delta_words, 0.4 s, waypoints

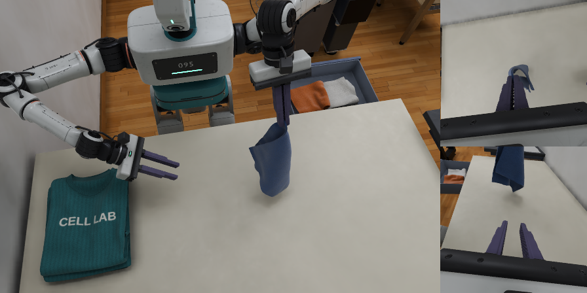R -162 898 378, 81 59 -6, -7 0 -100, 30. L 147 666 417, 17 92 -36, -97 9 -24, 3. Base. Camera 1871, -2 89 46, 100 2 0

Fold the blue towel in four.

R right 26 down 4 away 5 cw 3 tipright 5 L right 4 down 2 away 1 tipnear 1 ccw 13 tipleft 4 close 3 B500500500
